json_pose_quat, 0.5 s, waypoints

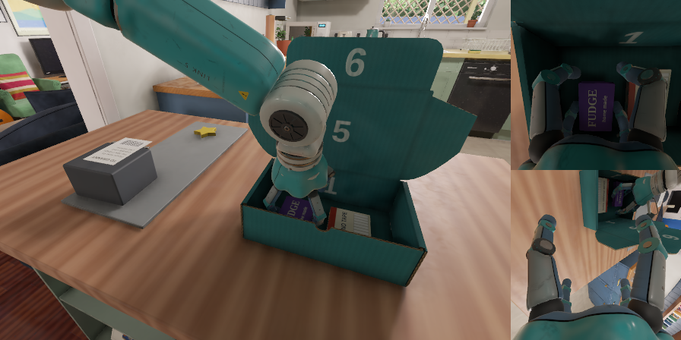R 550 -234 1063, 1 67 -75, 72 51 47, 126, tips 0 -73 123, 73 0 123, 0 73 123, -73 0 123. L 503 71 883, 42 -1 -91, 63 -72 30, 77, tips 0 46 123, 37 0 123, 0 -45 123, -46 0 123. Base. Head 20 31. Camera 161 31 1149, 80 29 -52, 34 -94 0
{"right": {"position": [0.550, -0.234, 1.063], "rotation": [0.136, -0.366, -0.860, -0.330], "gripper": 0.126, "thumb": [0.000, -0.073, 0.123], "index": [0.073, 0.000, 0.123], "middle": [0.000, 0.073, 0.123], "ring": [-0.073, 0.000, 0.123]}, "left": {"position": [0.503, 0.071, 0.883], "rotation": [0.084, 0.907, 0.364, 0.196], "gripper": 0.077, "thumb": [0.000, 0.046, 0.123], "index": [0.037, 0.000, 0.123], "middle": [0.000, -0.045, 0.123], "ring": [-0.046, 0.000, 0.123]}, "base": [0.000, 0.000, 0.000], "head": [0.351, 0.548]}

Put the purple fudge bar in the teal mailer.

{"right": {"position": [0.549, -0.234, 1.063]}, "left": {"position": [0.503, 0.071, 0.870], "rotation": [0.086, 0.907, 0.363, 0.196], "gripper": 0.063, "index": [0.036, 0.000, 0.123], "middle": [0.000, -0.037, 0.122], "ring": [-0.038, 0.000, 0.122]}, "base": [0.001, 0.000, 0.000]}
